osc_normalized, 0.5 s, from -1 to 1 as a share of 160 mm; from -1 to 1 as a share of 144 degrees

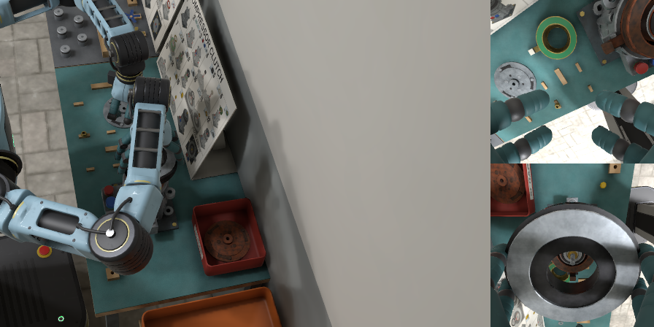R 398 -151 284, 0 0 -100, -100 9 0, 112, tips 19 -64 131, 19 66 130, -19 66 130, -19 -65 131. L 400 26 228, -1 1 -100, -57 -82 0, 35, tips 19 26 110, 19 -26 110, -19 -25 110, -19 25 110. Base. Camera 136 -960 1553, 30 48 -82, 93 -35 13

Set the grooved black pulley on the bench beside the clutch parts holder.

[-0.046, -0.500, -0.421, 0.000, 0.000, 0.000, -0.78, 0.000, 0.000, 0.000, 0.000, 0.000, 0.000, 0.000, 0.000, 0.000, 0.000, 0.000, 0.000, -0.065, -0.603, -0.184, 0.000, 0.000, 0.000, 0.37, 0.000, 0.000, 0.000, 0.000, 0.000, 0.000, 0.000, 0.000, 0.000, 0.000, 0.000, 0.000, 0.000, 0.000, 0.000]
